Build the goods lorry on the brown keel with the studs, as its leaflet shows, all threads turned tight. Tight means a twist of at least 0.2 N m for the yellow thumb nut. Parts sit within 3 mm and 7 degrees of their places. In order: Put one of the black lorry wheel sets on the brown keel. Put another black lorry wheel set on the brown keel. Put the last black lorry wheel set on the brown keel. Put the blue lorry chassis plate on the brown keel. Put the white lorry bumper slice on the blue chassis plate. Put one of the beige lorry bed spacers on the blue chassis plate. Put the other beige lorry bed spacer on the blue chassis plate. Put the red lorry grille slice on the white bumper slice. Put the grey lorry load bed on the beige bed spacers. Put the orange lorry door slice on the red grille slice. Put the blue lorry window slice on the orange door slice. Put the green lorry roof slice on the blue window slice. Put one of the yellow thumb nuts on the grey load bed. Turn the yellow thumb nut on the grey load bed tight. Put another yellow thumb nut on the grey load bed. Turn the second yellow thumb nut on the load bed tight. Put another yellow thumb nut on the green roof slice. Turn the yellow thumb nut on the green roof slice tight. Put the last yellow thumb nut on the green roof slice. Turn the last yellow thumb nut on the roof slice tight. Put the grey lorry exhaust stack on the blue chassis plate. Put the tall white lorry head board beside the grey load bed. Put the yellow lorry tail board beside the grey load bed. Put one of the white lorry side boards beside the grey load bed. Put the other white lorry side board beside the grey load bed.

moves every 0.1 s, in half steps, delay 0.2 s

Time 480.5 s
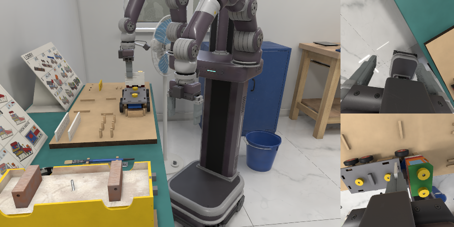C523 R450584560500600500488500599005e483469583 L513592454500600500421500561094e546491497

hold
R502504501
R502510501
R500512500
R501514503
R501512503
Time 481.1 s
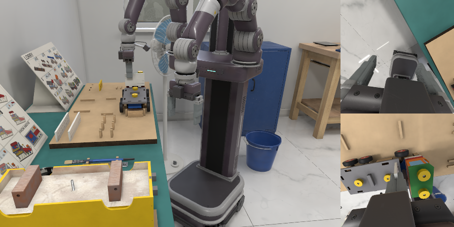C523 R450585560500600500488500599005e482470583 L513592454500600500421500561094e546491497

R502510501
R502504501
R502502501502500501500
hold
hold
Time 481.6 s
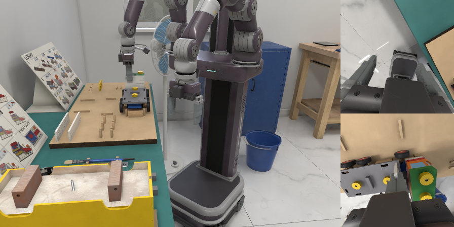C523 R450588560500600500488500599005e480472581 L513592454500600500421500561094e546491497

R501502503498500499513
R501500503
hold
hold
hold
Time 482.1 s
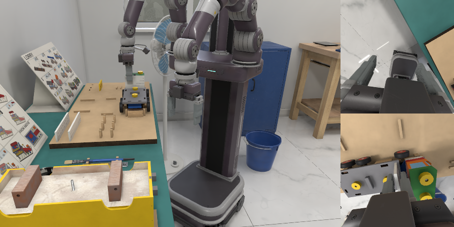C523 R450588560501600500488500599018e480472581 L513592454500600500421500561094e546491497

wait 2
R502482501
R501460503499498502500
R497436507499494502500
R486426516500486500500
R463452538503466499500
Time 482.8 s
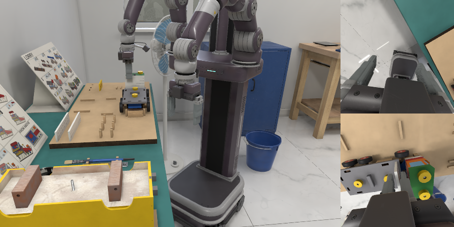C523 R450584560500600500487500599018e482470583 L513592454500600500421500561094e546491497

R439490560503444499504
R427520572500434500500
R423538575502432501500
R424544577502432501500
R425544575501434503500
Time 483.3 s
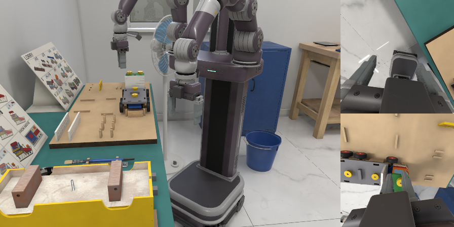C523 R438576571500600499452501588022e481467590 L513592454500600500421500561094e546491497

R428544574501434503500
R428544574503432504500
R425544575503432504500
R428544574503434504500
R432546570501436503500
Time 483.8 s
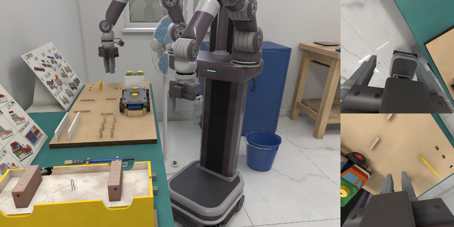C523 R418588591501600499410501543022e462478597 L513592454500600500421500561094e546491497

R440546562501442503500
R457540544501460503500
R477528525503478504500
R492514512503490504500
R498504504
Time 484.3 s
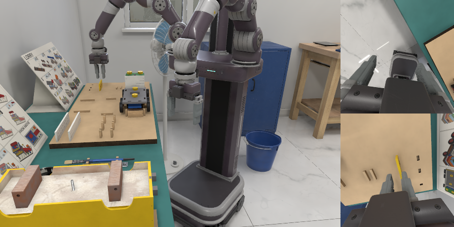C523 R402600607501600499400501492022e448491605 L512592454500600500421500561094e546491497

R502500501
R502500501500500500500
hold
hold
hold
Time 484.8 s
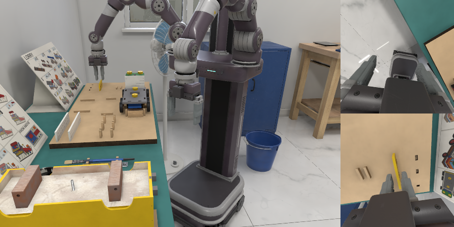C523 R400602609500600500401500487022e447493606 L513592454500600500421500561094e546491497

hold
R504496500
hold
hold
R503498499
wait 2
R502506501
R502516501
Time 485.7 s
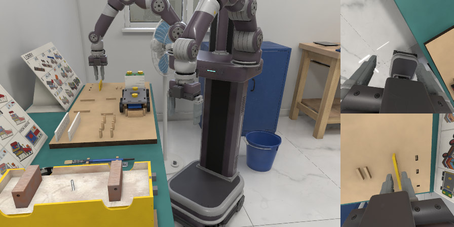C523 R400602609500600500401500487022e447493606 L513592454500600500421500561094e546491497

R502524501
R502528501
R503526499
R503518499
hold
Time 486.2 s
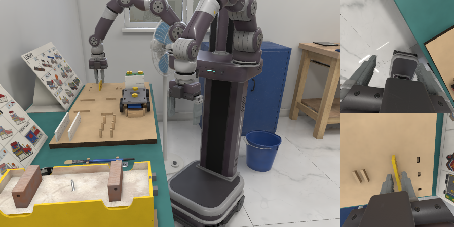C523 R400608609500600500401500487022e445497606 L513592454500600500421500561094e546491497

R504500502
hold
R502498501500500500478
hold
hold
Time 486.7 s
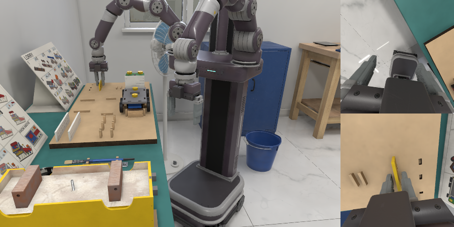C523 R400610609500600500401500487022e444498606 L513592454500600500421500561094e546491497

hold
hold
hold
R504480500
R510462498500506500500
R533448496500526500500
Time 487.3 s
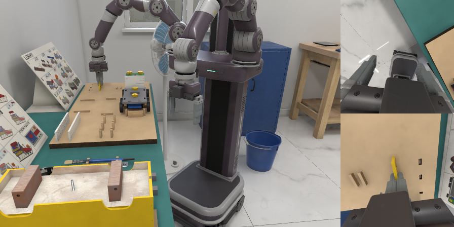C523 R400610609500600500401500487005e444499606 L513592454500600500421500561094e546491497

R555438495500548500500
R570436493498560499500
R575440491498566499500
R578444490499568497500
R578444490499568497500
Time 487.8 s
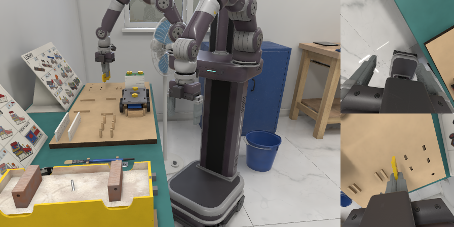C523 R412596607499600500403499524005e454485605 L513592454500600500421500561094e546491497

R579444493499568497500
R579442493499568497500
R578442490499568497500
R578444490499568497500
R577450492499566497500
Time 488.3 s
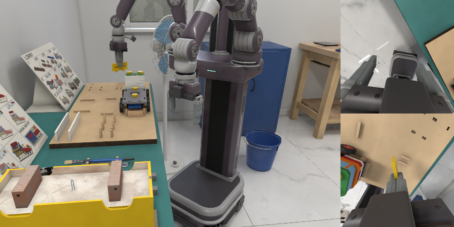C523 R432581604499600500436499577005e474470604 L513592454500600500421500561094e546491497

R571456494499562497500e573468499 Le500502500
R554472494499548497500
R535492496499530497500
R516500499499516497500
hold
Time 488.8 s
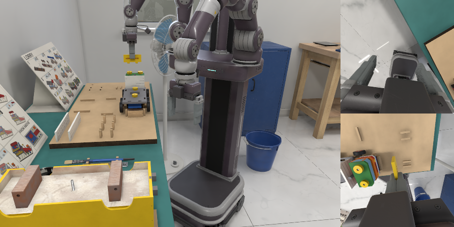C523 R449570602499600500483500599005e495461603 L513592454500600500421500561094e546491497

R502498501
hold
hold
B504504500
B511511500
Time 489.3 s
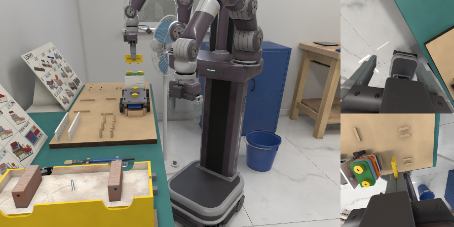C523 R450571602500600500488500599005e496461603 L513592454500600500421500561094e546491497

B518518500
B525525499
B532532499
B538537499
B542542499
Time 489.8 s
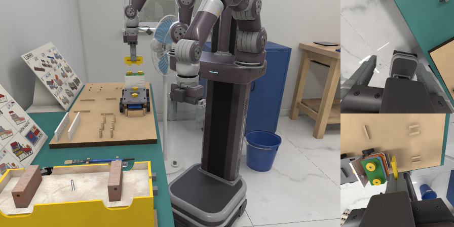C523 R452571590500600500488500599005e497461593 L514592442500600500421500562094e547491487

B545545499
B547547500
B548548500
B547547499
B545545499
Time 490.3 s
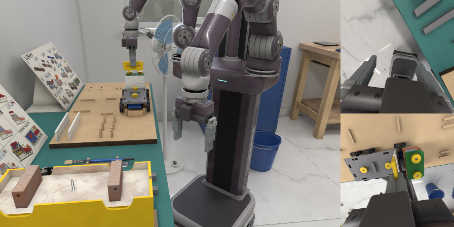C523 R456571556500600500488500599005e501461561 L518592409500600500421500562094e551491455

B543542499
B539538499
B533533500
B527527500
B520521499
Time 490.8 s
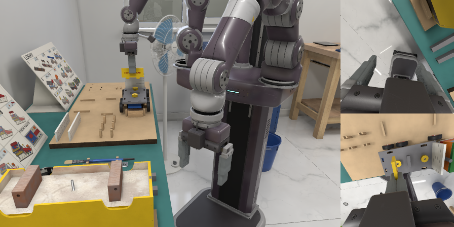C523 R460571524500600500489500599005e505461528 L521592376500600500422500562094e554491422

B513513499
hold
hold
hold
hold
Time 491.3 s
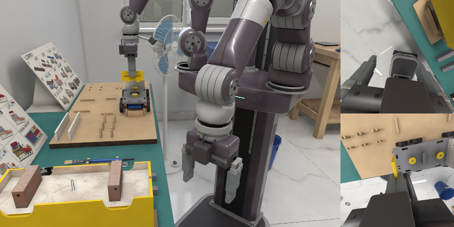C523 R461570513500600500489500599005e507461515 L523592366500600500422500562094e556491409

hold
hold
hold
hold
R503514504
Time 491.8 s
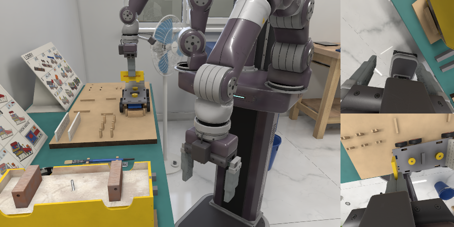C523 R461571514500600500489500599005e507461515 L522592366500600500422500562094e556491409

R504536502e465508499
R504562502e441518499
R505578503499498502500e428530499
R505568504e438530500
R503544504
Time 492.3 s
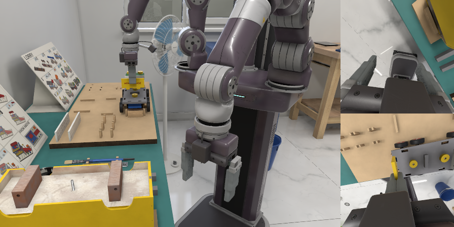C523 R461581514501600500489500599005e499463515 L522592366500600500422500562094e556491409

R504522502
hold
hold
hold
hold
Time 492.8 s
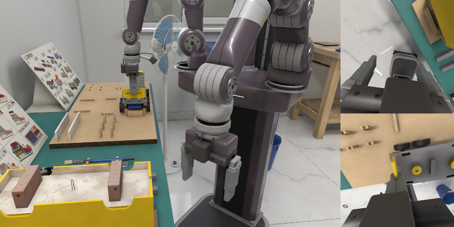C523 R462589515500600500488500599005e489468515 L522592366500600500422500562094e556491409

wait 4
R499500502
hold
R502498501
hold
hold
hold
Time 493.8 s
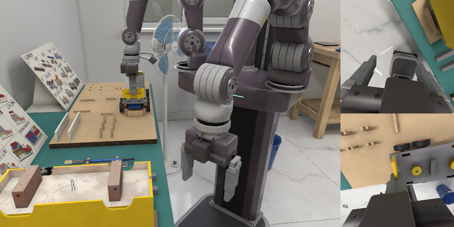C523 R461590515500600500488500599005e489468515 L522592366500600500422500562094e556491409

R504504500
R507510499
R504512500
R502512501
R502512501
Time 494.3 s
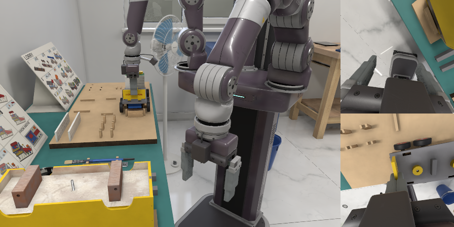C523 R462591514500600500488500599005e488469515 L522592366500600500422500562094e556491409

R502512501
hold
hold
R501502503500500500513
hold
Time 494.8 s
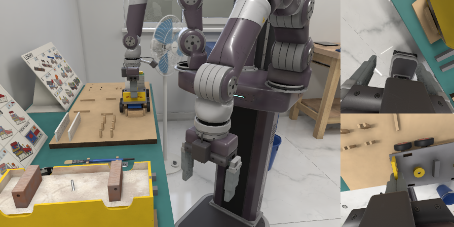C523 R462593514500600500488500599005e486470515 L522592366500600500422500562094e556491409

R502498501
hold
hold
hold
hold
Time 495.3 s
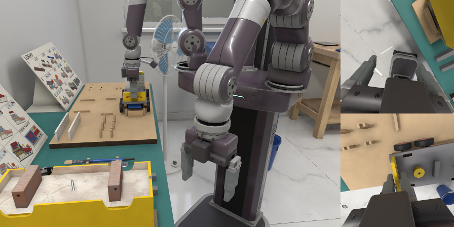C523 R462594514500600500488500599018e485471515 L522592366500600500422500562094e556491409

R502482501
R500462500500498500500
R497436496500494500500
R487424490500486500500
R460446472500466500500
R435478454500446500504
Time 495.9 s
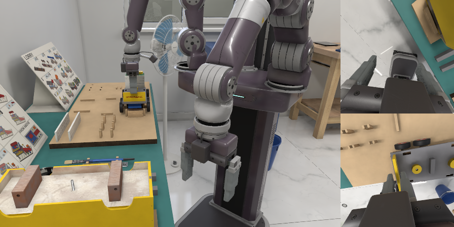C523 R462586514500600500486500599018e492466515 L522592366500600500422500562094e556491409

R422508446501434498500
R420526445500430500500
R420532445497430501500
R422532444497432501500
R422532444499432502500
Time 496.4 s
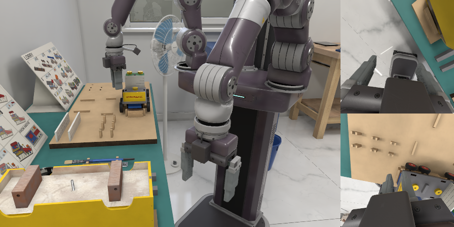C523 R445582503501600501441500581022e485468509 L522592366500600500422500562094e556491409

R421532443499430502500
R421532443498430504500
R421534443496432503500
R427542448499436502500
R437548455499444502500
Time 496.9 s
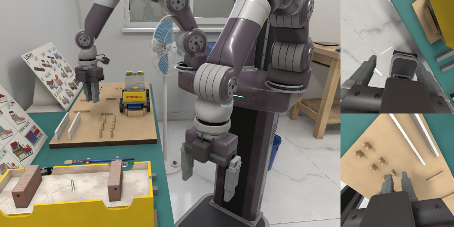C523 R423590488501600501404501529022e468481500 L522592366500600500422500562094e556491409

R459544470498462504500
R481536484498482504500
R494520495
R500506500499498502500
hold
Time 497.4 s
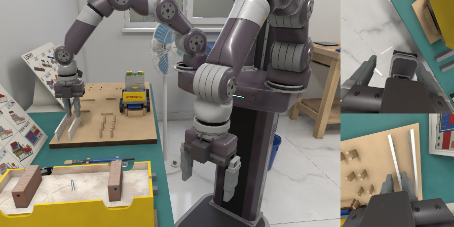C523 R409602478501600501401501488022e457496494 L522592366500600500422500562094e556491409

hold
hold
R503506499
R503516499
R503526499
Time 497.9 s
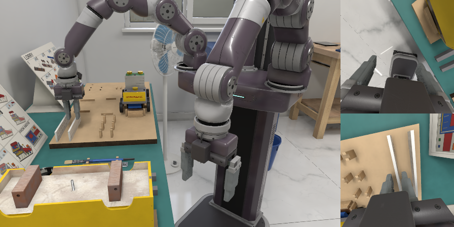C523 R409603478500600500401500487022e457497493 L522592366500600500422500562094e556491409

R503530499
R503526499
R504518502
hold
hold
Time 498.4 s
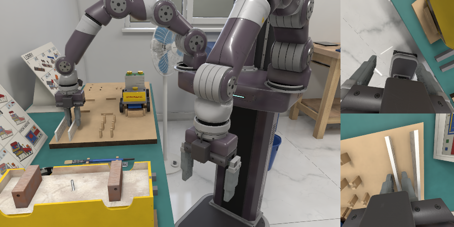C523 R409611478500600500401500487022e454502492 L522592366500600500422500562094e556491409

hold
R503498499500500500478
hold
hold
R502498501
hold
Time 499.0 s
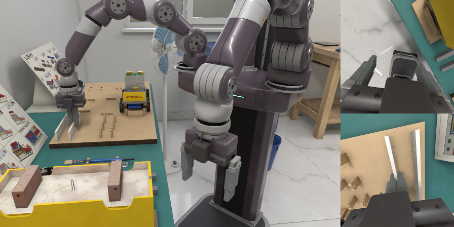C523 R409611478500600500401500487005e454503492 L522592366500600500422500562094e556491409

hold
R502484501
R505468504
R519454526
R536448550
R547448564
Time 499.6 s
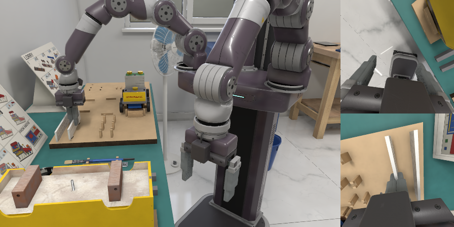C523 R409608478500600500401500487005e455500493 L522592366500600500422500562094e556491409

R552452573
R553454576
R554454578501500498500
R554454578
R556456579
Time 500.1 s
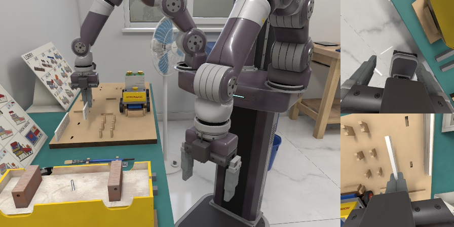C523 R421595495499600500401499487005e465484503 L522592366500600500422500562094e556491409

R556456579
R555456576
R556454579
R554456578
R553460576
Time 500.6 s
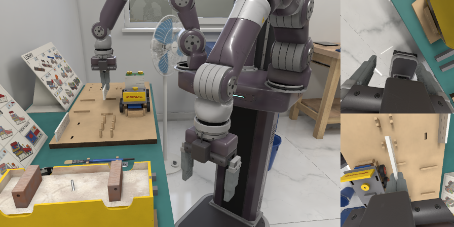C523 R436582517499600499401499487005e482470517 L522592366500600500422500562094e556491409

R551468570
R539482554
R524496533
R512500517
hold
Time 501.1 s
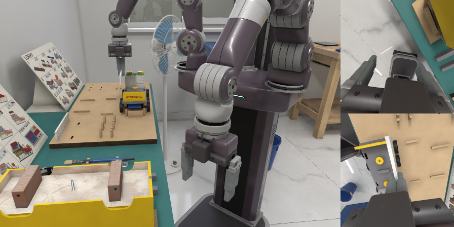C523 R448575533500600499401500488005e492465522 L522592366500600500422500562094e556491409

hold
hold
hold
R502512501
R502524501
R501530503
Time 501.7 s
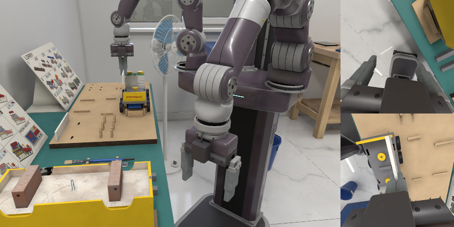C523 R449575535500600500401500487005e492465523 L522592366500600500422500562094e556491409

R502528505
R501522507
R502518505
R501516503
R502512501
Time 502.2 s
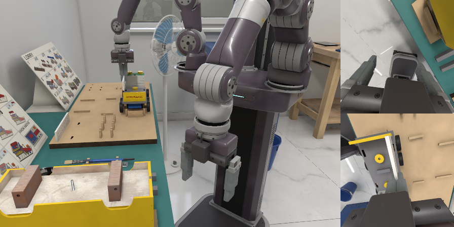C523 R449583536501600500401501487005e487468525 L522592366500600500422500562094e556491409

R503506499
hold
hold
hold
hold
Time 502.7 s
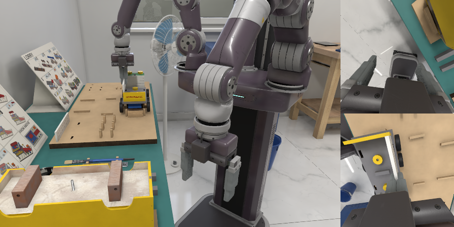C523 R449586536500600500401500487005e485470525 L522592366500600500422500562094e556491409

R502512501
R502526501
R502530501
R503528499
R503522499
R504516502
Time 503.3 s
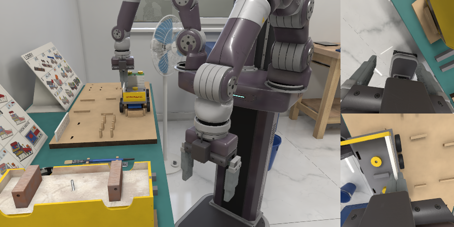C523 R449590536501600500401501487005e482472526 L522592366500600500422500562094e556491409

R502508501
hold
hold
R502502501500500500513
hold
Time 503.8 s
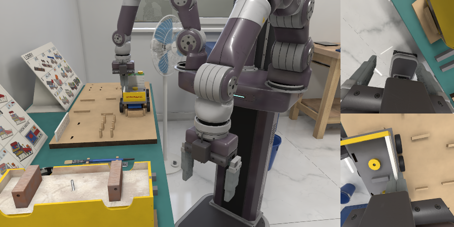C523 R449594536500600500401500487005e479475527 L522592366500600500422500562094e556491409

R502498501
R502496501
hold
hold
hold
